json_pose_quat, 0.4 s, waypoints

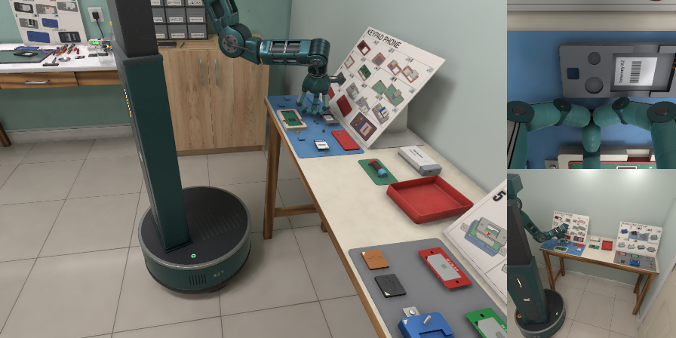R 405 -252 8, 1 0 -100, -76 -65 0, 5, tips 0 -11 136, 10 5 137, -9 5 136. Base. Camera -272 -1011 482, 40 70 -59, 87 -49 2
{"arm": {"position": [0.405, -0.252, 0.008], "rotation": [0.002, -0.910, 0.416, -0.002], "gripper": 0.005, "thumb": [0.000, -0.011, 0.136], "index": [0.010, 0.005, 0.137], "middle": [-0.009, 0.005, 0.136]}, "base": [0.000, 0.000, 0.000]}

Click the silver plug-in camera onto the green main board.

{"arm": {"position": [0.405, -0.252, 0.012], "gripper": 0.000, "thumb": [0.000, -0.007, 0.134], "index": [0.005, 0.003, 0.133], "middle": [-0.006, 0.003, 0.134]}}
